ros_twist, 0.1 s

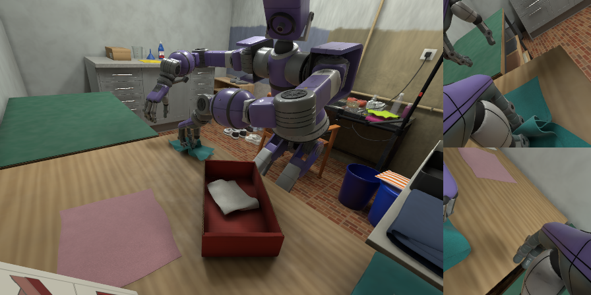R 498 -274 87, -1 -1 -100, 88 47 -2, 55, tips 15 12 124, 21 82 126, 4 82 125, -12 83 121. L 440 -98 21, 0 -1 -100, -27 96 -1, 0, tips 15 -33 124, 22 -48 125, 4 -49 125, -13 -48 122. Base. Camera 793 562 406, -55 -70 -46, -81 58 8

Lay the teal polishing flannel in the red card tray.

right_twist: {linear: {x: 0.000, y: 0.000, z: 0.000}, angular: {x: 0.00, y: 0.00, z: 0.00}}
right_gripper: {position: 0.056}
right_thumb: {thumb_x: 0.000, thumb_y: 0.000, thumb_z: 0.000}
right_index: {index_x: 0.000, index_y: 0.000, index_z: 0.000}
right_middle: {middle_x: 0.000, middle_y: 0.000, middle_z: 0.000}
right_ring: {ring_x: 0.000, ring_y: 0.000, ring_z: 0.000}
left_twist: {linear: {x: -0.006, y: -0.006, z: 0.047}, angular: {x: 0.00, y: 0.00, z: 0.00}}
left_gripper: {position: 0.000}
left_thumb: {thumb_x: 0.000, thumb_y: 0.000, thumb_z: 0.000}
left_index: {index_x: 0.000, index_y: 0.000, index_z: 0.000}
left_middle: {middle_x: 0.000, middle_y: 0.000, middle_z: 0.000}
left_ring: {ring_x: 0.000, ring_y: 0.000, ring_z: 0.000}
cmd_vel: {linear: {x: 0.000, y: 0.000}, angular: {z: 0.00}}
